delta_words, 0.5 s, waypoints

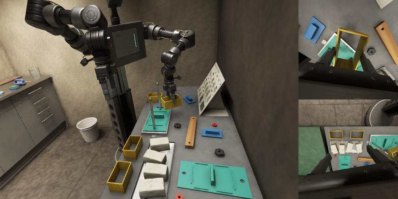R -202 269 671, 0 100 0, -1 0 100, 110. L 83 544 1078, 0 100 0, 31 0 -95, 73. Base. Camera 1486, -6 44 90, 99 13 0

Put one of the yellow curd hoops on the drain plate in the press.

R right 0 L left 98 up 4 near 10 cw 30 close 5 B500500500
